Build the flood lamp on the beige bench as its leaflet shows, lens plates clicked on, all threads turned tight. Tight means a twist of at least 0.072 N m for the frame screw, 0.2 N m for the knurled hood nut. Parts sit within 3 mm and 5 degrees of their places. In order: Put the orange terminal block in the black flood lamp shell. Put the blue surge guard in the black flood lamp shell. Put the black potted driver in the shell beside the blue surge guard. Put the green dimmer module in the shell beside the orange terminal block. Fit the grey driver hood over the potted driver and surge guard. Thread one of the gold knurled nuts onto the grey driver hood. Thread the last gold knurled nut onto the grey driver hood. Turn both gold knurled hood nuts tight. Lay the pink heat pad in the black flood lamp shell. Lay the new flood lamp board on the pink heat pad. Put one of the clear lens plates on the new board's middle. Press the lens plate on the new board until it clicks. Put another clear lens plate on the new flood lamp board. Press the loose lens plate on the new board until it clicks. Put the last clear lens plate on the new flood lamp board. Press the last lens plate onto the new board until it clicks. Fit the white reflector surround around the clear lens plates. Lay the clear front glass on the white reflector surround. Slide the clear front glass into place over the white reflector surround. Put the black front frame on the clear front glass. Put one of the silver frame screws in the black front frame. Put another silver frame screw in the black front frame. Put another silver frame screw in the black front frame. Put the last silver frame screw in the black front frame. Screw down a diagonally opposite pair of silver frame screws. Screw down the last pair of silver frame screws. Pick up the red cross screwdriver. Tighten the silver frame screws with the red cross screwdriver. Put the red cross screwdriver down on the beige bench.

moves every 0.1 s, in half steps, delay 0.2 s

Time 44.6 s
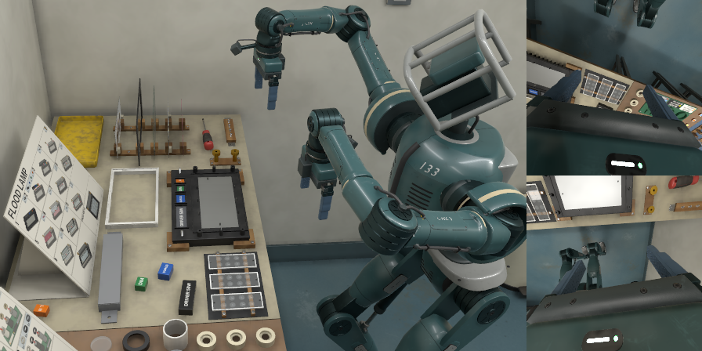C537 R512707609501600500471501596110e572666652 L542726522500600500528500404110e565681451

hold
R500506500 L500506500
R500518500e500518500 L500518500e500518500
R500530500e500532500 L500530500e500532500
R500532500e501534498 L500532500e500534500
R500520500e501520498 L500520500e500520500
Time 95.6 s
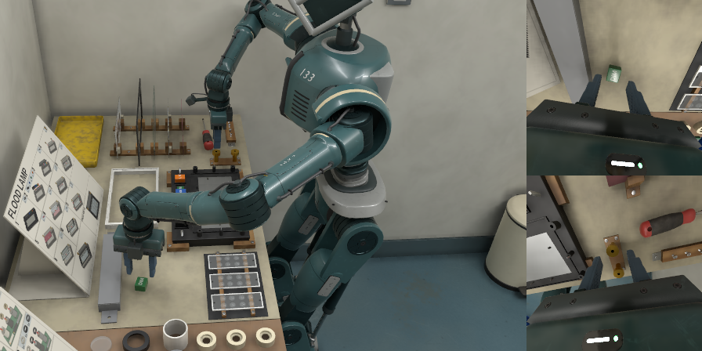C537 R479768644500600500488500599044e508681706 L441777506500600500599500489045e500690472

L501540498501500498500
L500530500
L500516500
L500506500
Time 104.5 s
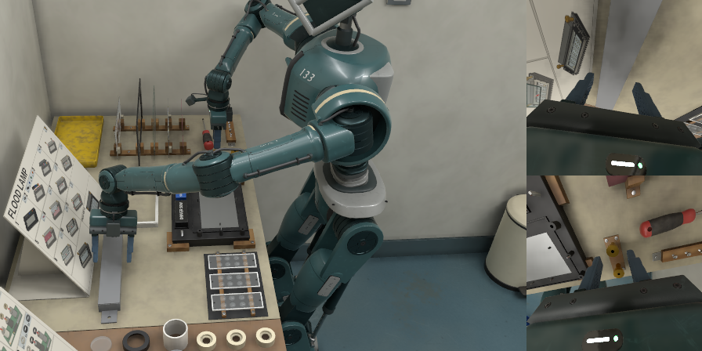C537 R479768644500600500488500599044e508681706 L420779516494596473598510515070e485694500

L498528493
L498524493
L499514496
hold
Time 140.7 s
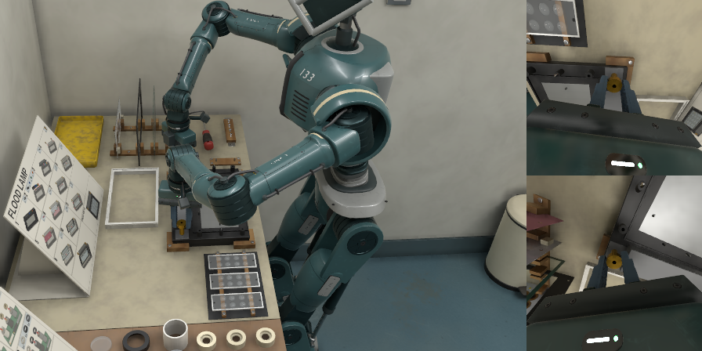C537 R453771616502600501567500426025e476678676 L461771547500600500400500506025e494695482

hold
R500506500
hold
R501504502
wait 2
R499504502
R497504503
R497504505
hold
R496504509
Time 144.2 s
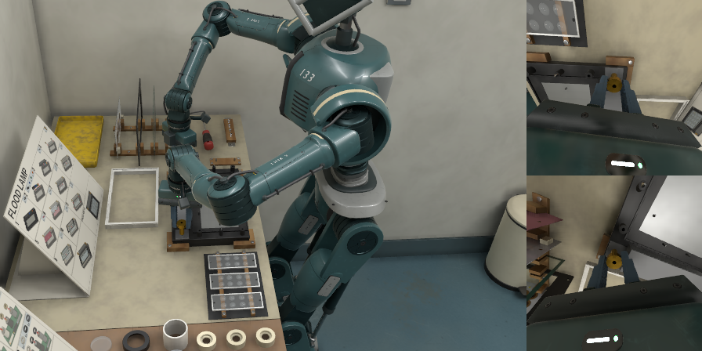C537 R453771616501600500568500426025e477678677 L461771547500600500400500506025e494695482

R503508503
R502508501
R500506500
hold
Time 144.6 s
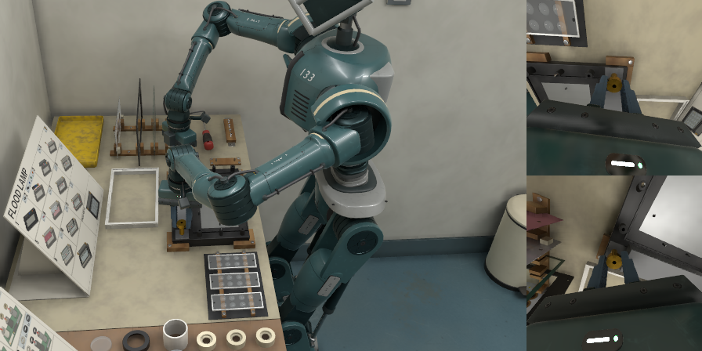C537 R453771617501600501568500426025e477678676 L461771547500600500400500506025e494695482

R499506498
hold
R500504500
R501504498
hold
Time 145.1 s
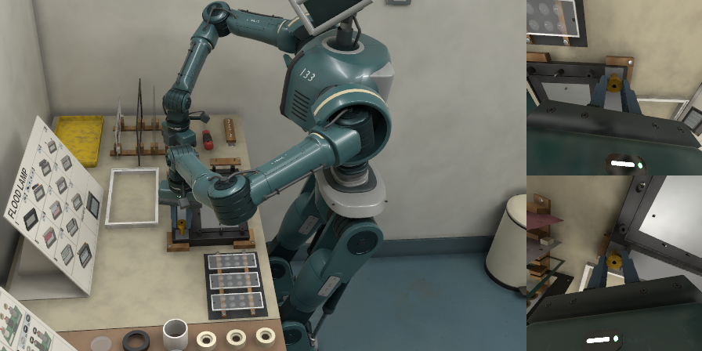C537 R453771617502600501567500426025e476678676 L461771547500600500400500506025e494695482

R502502499
R504502499
R507504498
R509504498
R511504497
R514504495
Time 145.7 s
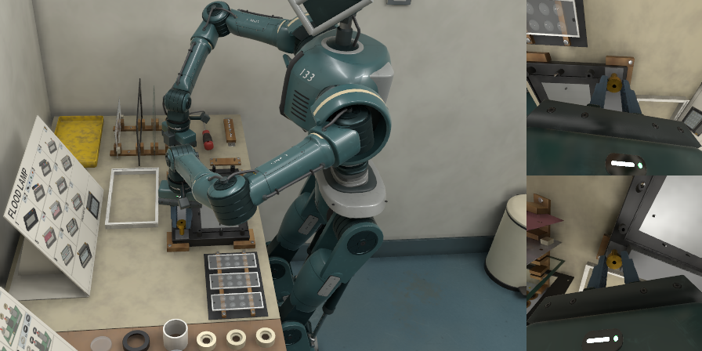C537 R453771617502600501567500426025e476678676 L461771547500600500400500506025e494695482

R511504497
hold
hold
R511504497501546498500 L500500500500548500500
R511504497501594498500 L500500500500596500500
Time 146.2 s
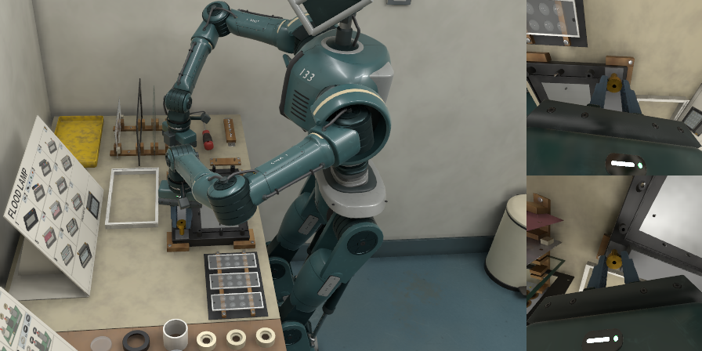C537 R453771617501600501567500426025e476678676 L461771547500600500400500506025e494695482

R513504497500618500500e503512503 L500500500500618500500
R513504499500620500500e502510501 L500500500500620500500
R513504499501620498500e501506502 L500500500498620499500
R513504499501622498500 L500500500498620499500e490482506
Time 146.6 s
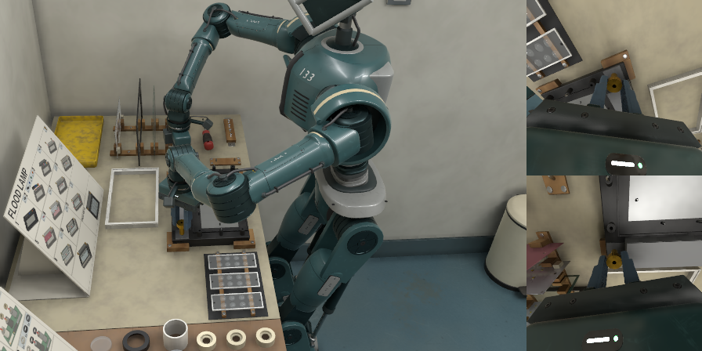C537 R453772616500600501511501401025e477680677 L461771547500600500423500564025e493692482

R513504499501622498500 L500498500500620500500
R513504499501620498500 L500498500500620500500
R513504499499622498500 L500498500499620502500
R515504500499620498500e505510505 L500498500499618502500
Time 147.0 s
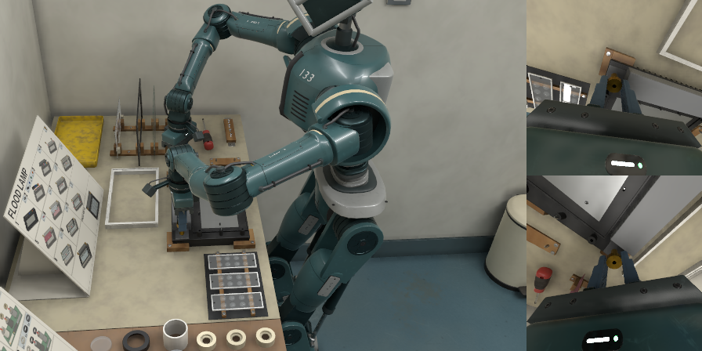C537 R453772616500600502431501427025e478682678 L461771547500600500499500600025e492689483

R515504500501622498500 L500498500498620499500
R515504500501622498500 L500498500498620499500
R513504499501620498500 L500498500500620500500e495484505
R513504499501620498500 L500498500499622502500
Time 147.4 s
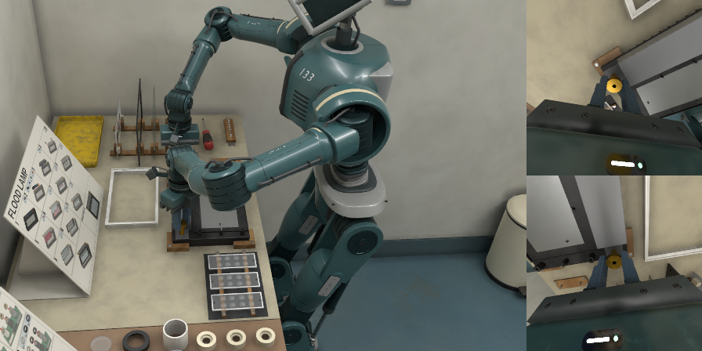C537 R453772616500600502400500504025e479684679 L461771547500600500575500566025e491686483

R513504499501622498500e503510503 L500498500499622502500
R513504499500622500500e503510503 L500498500500620500500
R513504497500622500500e505510505 L500498500500620500500
R513502497501620498500e505514503 L500498500499620502500
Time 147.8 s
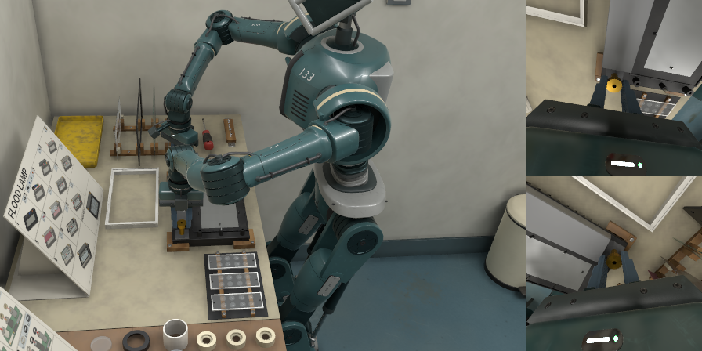C537 R453772616501600501438499578025e479686680 L461771547500600500599500486025e490684484

R513502497501620498500e504514501 L500498500498620501500
R513502497501622498500e505514503 L500498500498620501500
R513502497501620498500e504516501 L500498500500620500500
R513502497499620498500e505512503 L500498500500620500500
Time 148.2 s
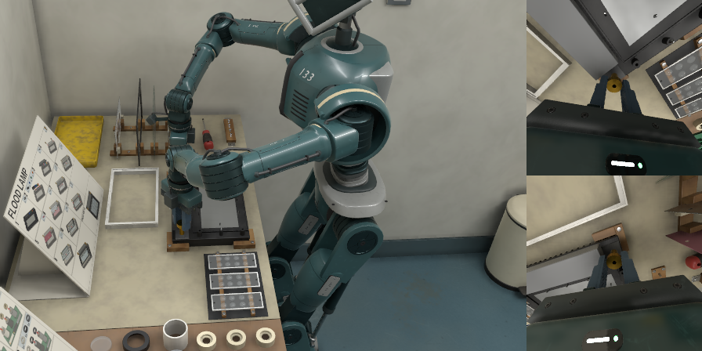C537 R453772616500600501519499598025e480689680 L461771547500600500554500416025e489681485

R511502497499620498500 L500498500500620500500
R511502497501612498500 L499498502498612499500
R511502497501574498500 L499498502499572502500
L500498500499528502500
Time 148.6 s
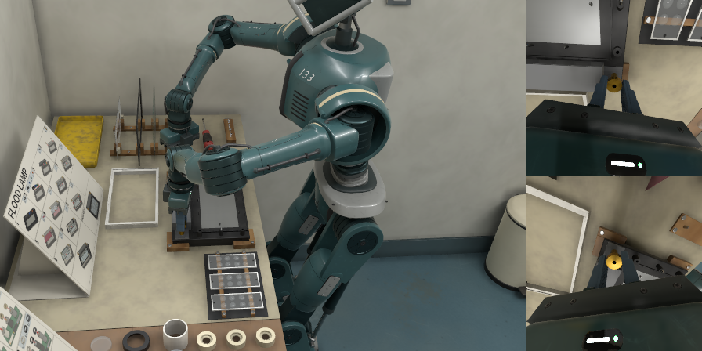C537 R453772616501600501586499550025e481691681 L461772547500600500472500404025e489680486

hold
R511502497499500498500 L500498500500500500500
hold
hold
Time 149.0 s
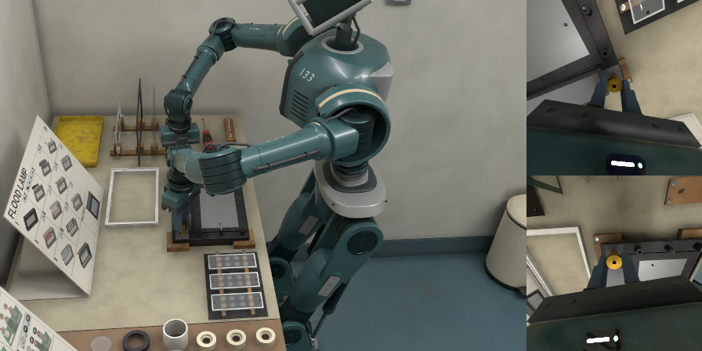C537 R453772616501600502595499530025e482692681 L461772546500600500452500412025e488680486

R500498500500500500500
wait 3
R502500501500500500512 L500498500500500500513
hold
hold
R500500500 L500500500
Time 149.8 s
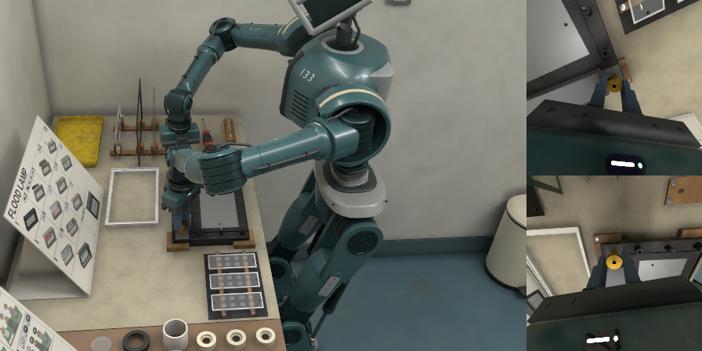C537 R453772616501600501595499530036e482692681 L461771547500600500452500412034e488680486

R500500500500496500500 L500500500500496500500
R504500499499462498500 L500500500500462500500
R509502498499416498500 L500500500500416500500
R507504498499388498500e495488497 L500502500500388500500
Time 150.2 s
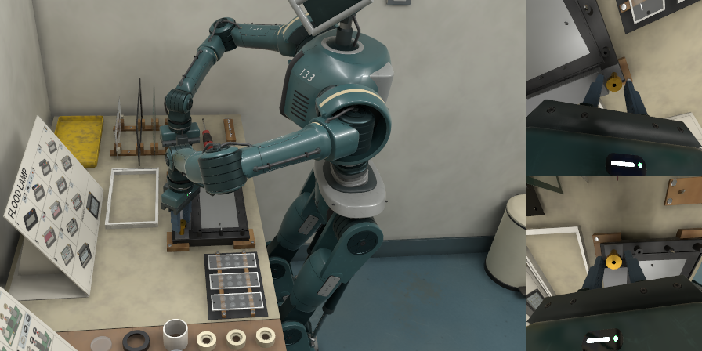C537 R454772616501600501592498539037e482692681 L461771547500600500461500408038e489680486

R502502499501380498500 L500502500500380500500
R500500500501380498500 L500502500500380500500
R502502499499380498500 L500500500502380501500
R501500498499380498500e494484498 L500500500502380501500
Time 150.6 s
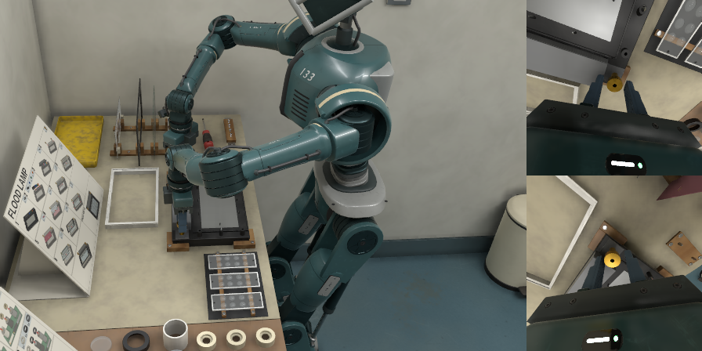C537 R455772616502600502524498597037e481690680 L461771547500600500551500414038e489682485

R500500500498380499500 L500500500500382500500e503506495
R500500500498378499500 L501500498500380500500
R500500500499380498500 L500498500499380502500
R500500500501380498500 L502500501500378500500
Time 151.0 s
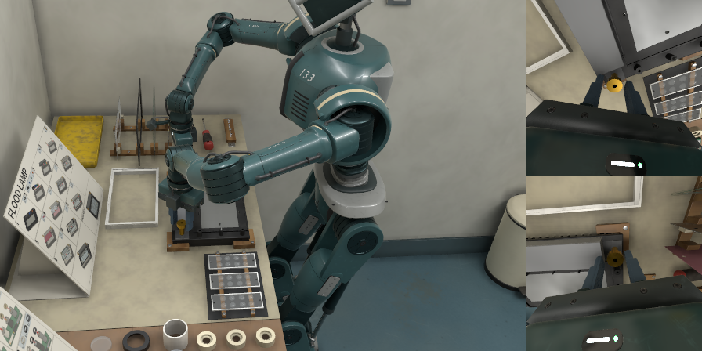C537 R455772616501600501451500587037e480687680 L461771547500600500596500471038e490684484

R500500500500380500500e493484494 L500500500502380501500
R500500500498380499500 L500502500502380501500
R500500500498380499500 L500500500500380500500e502508499
R501500498501380498500 L500500500500380500500
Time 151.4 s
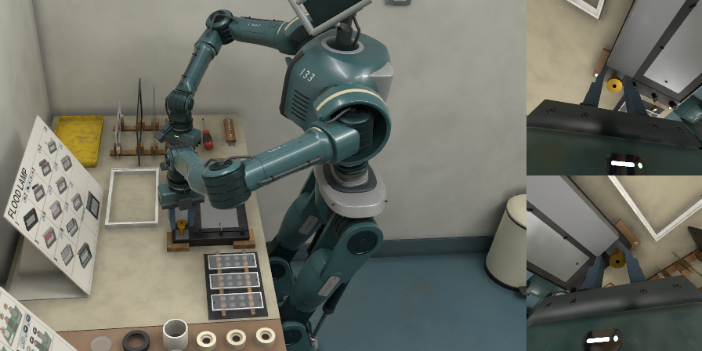C537 R455772616502600501402501520037e479685679 L461771547500600500584500554038e491687483

R501500498501380498500 L500500500500380500500
R500500500498380499500e495488495 L500502500500380500500
R500500500498380499500 L500500500500380500500
R505500497499380498500 L500500500499380502500
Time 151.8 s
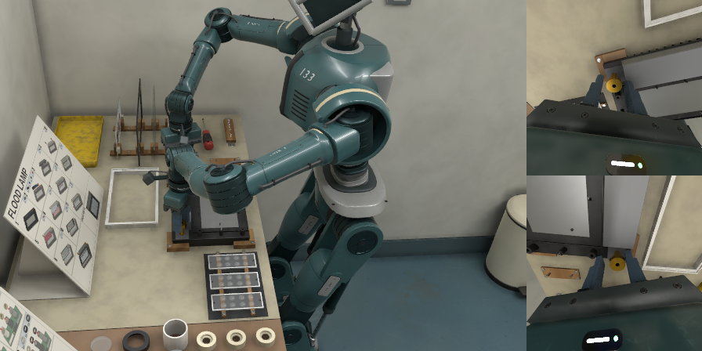C537 R454772617501600502421502439037e478683678 L461771547500600500514500599038e492690483

R501500498501380498500 L501500498501380502500e505510495
R498500499498380499500 L500500500502382501500
R500500500498380499500e495484495 L500498500502380501500
R502500501498380499500 L500500500500380500500
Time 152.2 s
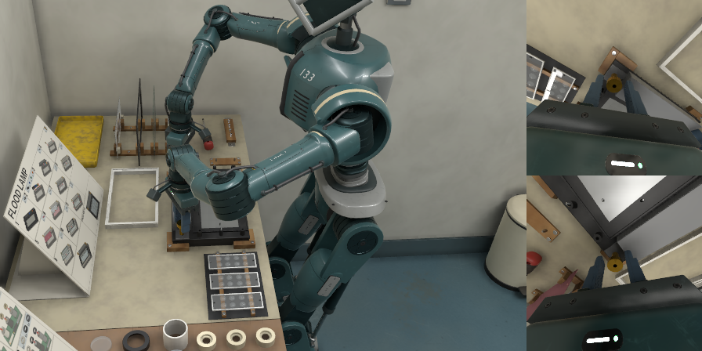C537 R455772616502600501495501400037e477681677 L461771547499600500435499576038e493693482

R500500500501382498500 L500500500500384500500
R500500500501418498500 L500500500500420500500
R498500499500464500500 L500502500500464500500
R500500500 L500500500500492500500
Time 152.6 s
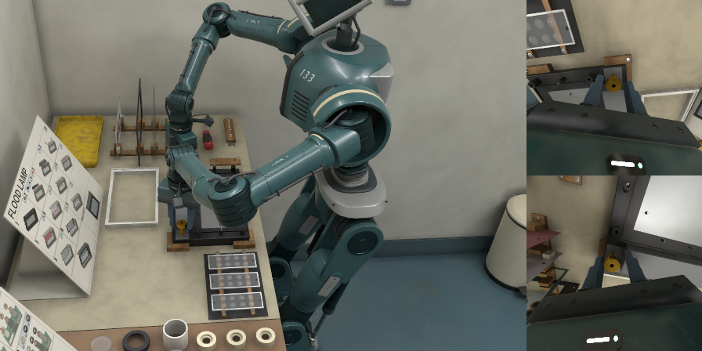C537 R455772616502600502565500424037e476679676 L461771547500600500400500509038e494697481

hold
R500500500500500500463 L500500500500500500463
hold
hold
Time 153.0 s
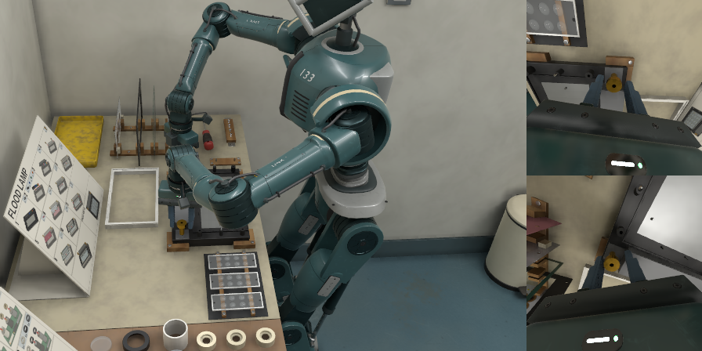C537 R455772616501600502568500426033e477679677 L461771547500600500400500506031e495697481

hold
hold
hold
R506500493498548499500 L500500500500548500500
R506500493498596499500e502506501 L500500500500596500500e494480500
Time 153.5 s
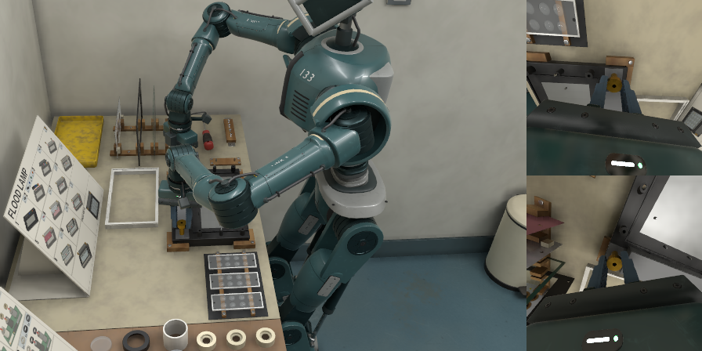C537 R454772617501600502568501426024e477679677 L461771547500600500400500505025e495697481

R506500493500618500500e501504502 L500500500500620500500
R505500495500620500500e502510501 L500500500500620500500
R505500495500622500500 L500500500500620500500
R505500497502622501500 L500500500498620499500
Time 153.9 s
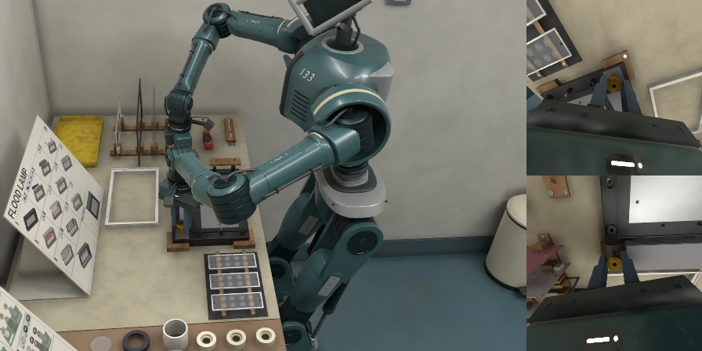C537 R454772617502600501500501400024e477680677 L461771547500600500431500572025e493693482

R505500497502622501500e501508502 L500500500498620499500
R506500500502622501500 L500500500498620499500
R506500500502622501500 L500500500498620499500
R508500502502622501500e503508503 L500500500498620499500e492480506
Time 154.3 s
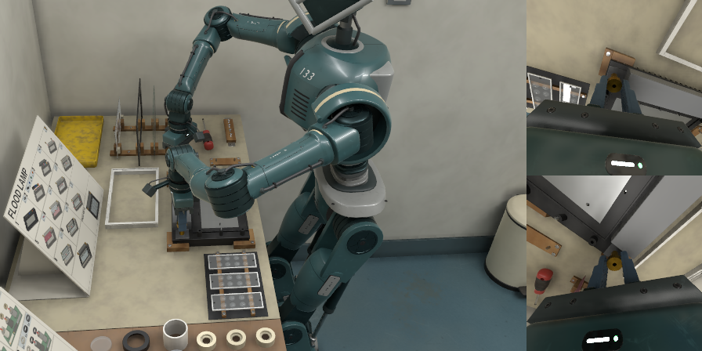C537 R454772616501600501432502427024e478683678 L461771547500600500499500600025e492690482

R508500502502622499500e503508503 L500498500500620500500
R510500503501622498500e505508505 L500498500499622502500
R510500503501622498500e505508505 L500498500499620502500
R512500503502622499500 L500498500499620502500
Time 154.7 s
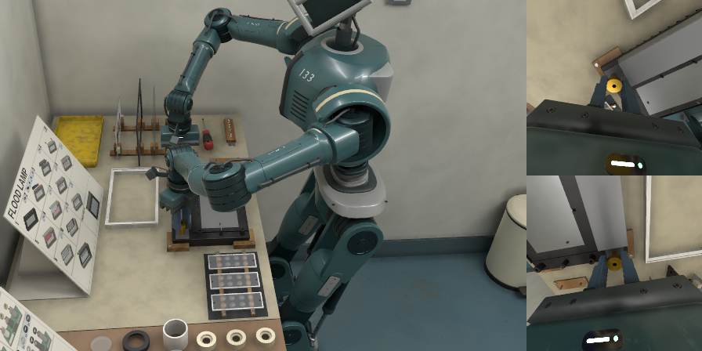C537 R453772616501600501400501504024e478685679 L461771547500600500575500566025e491687483

R514500504502624499500 L500498500498620501500
R514500502502622499500 L498498499498620501500
R514500502501622498500e505508505 L498498499499620502500
R516500500501622498500 L498498499500620500500
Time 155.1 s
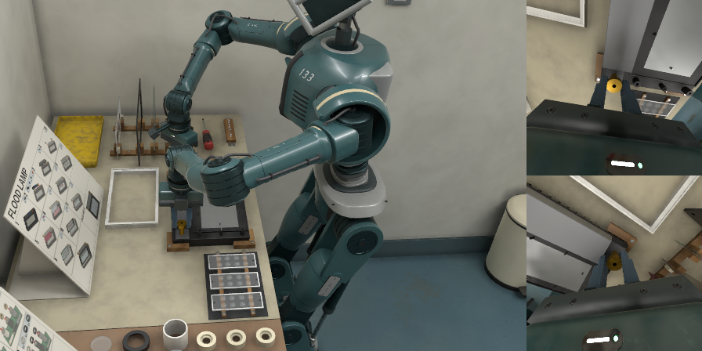C537 R453772616500600501446499584024e480687680 L461772547500600500597500476025e490684484

R516500500501622496500 L498498499500622500500e494486509
R517500498501622496500 L498498499499622502500
R517500498501622496500 L498498499499620502500
R515500498501622498500e505512503 L498498501499620502500
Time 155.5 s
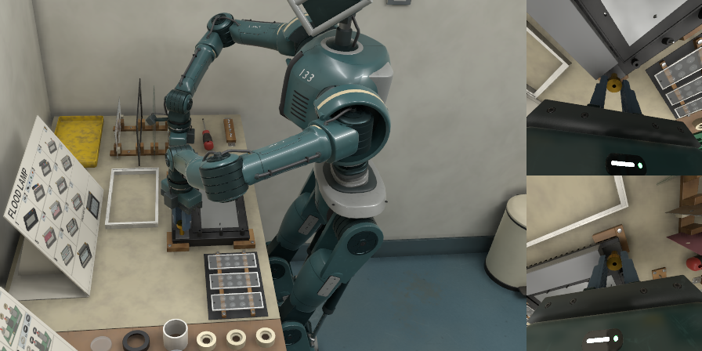C537 R453772616500600501518499598024e481689680 L461772547500600500554500416025e489682485

R516500496501620498500e504510501 L498498501499620502500
R516500496501614498500e504512501 L498498501499612502500
R514500495499574498500e504510501 L498498501499572502500
R514500495499530498500 L498498501499530502500
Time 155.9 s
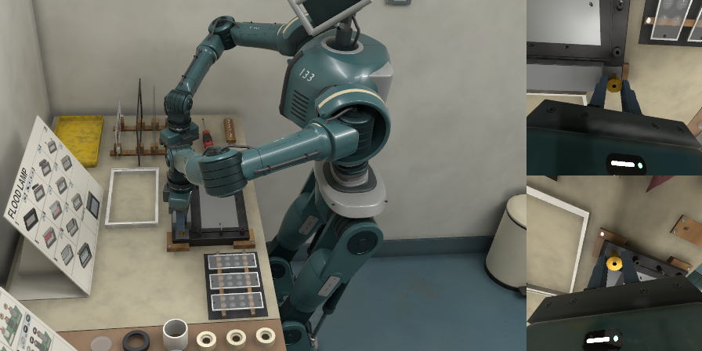C537 R453772617500600502586499550024e482692681 L461772546500600500472500404025e489680486

hold
hold
R505498497496500499500
R501498498496500501513 L500498500499498502513
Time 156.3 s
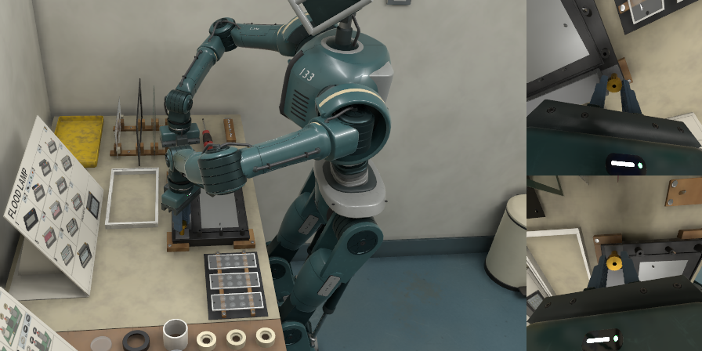C537 R453772617500600502595499530024e482692681 L461772546500600500451500413025e489680486

R500498500
hold
hold
R498500499498492499500 L500500500500492500500
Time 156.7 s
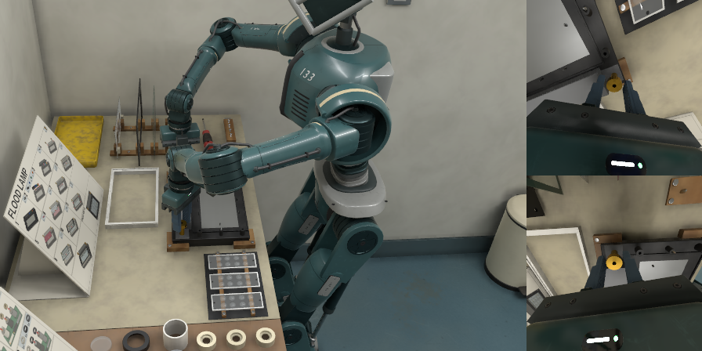C537 R453772617500600500595500530037e482692682 L461771546499600500452500412038e489680486

R500500500500452500500 L500500500500452500500
R500498500500410500500 L500500500500408500500
R501498498502386501500e493486496 L500500500502386501500
R500498500502380501500 L500500500502382501500e503508495
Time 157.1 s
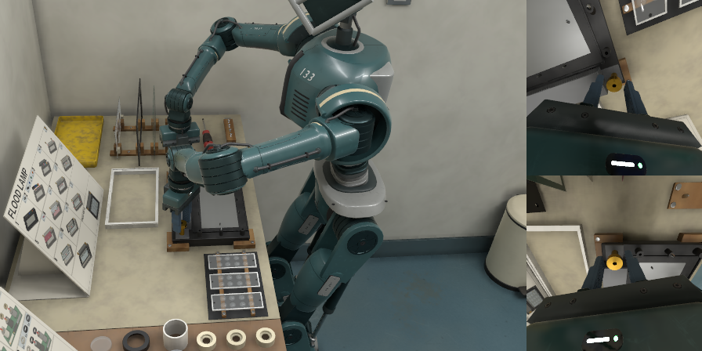C537 R453772617500600500586500550037e482691682 L461771547499600500473500404038e489681486

R500500500500380500500 L500502500502380501500
R500500500500380500500 L500500500500380500500
R500500500502380501500e493488494 L500500500501380498500
R500500500502380501500 L500500500502380501500
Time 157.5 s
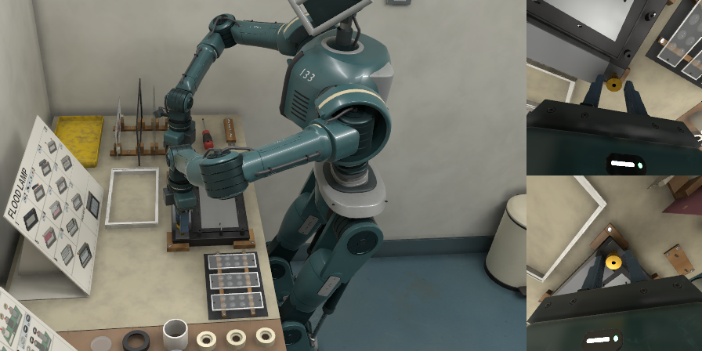C537 R453772617500600499509501600037e481689681 L461771547499600500563500422038e490683485

R500500500502380501500 L501502498502378501500e503506497
R500500500500380500500 L500500500500380500500
R500500500500378500500e493484494 L500498500500380500500
R500500500502380501500 L500500500500380500500
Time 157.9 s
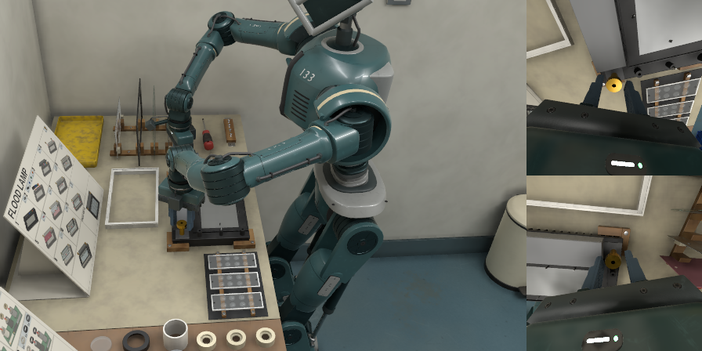C537 R453772617500600500430500572037e480686681 L461771546500600500600500497038e490684484

R498498499502380501500 L501500498502380501500
R501500498502380501500 L500500500501380502500
R500500500500380500500e495490495 L500500500500380500500
R500500500500380500500 L499500502500380500500
